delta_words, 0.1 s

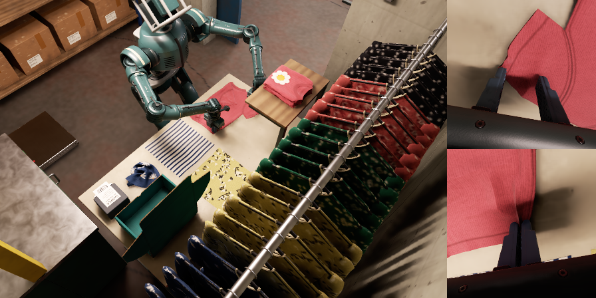R -10 1486 1073, 1 100 0, 75 -1 -66, 3. L 225 1472 1225, 0 100 1, -75 0 66, 40. Base. Camera 1501, 2 84 54, 100 -3 0

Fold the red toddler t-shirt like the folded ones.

R left 1 down 3 tipaway 0 close 3 L left 1 down 3 near 1 tipaway 0 B500500500
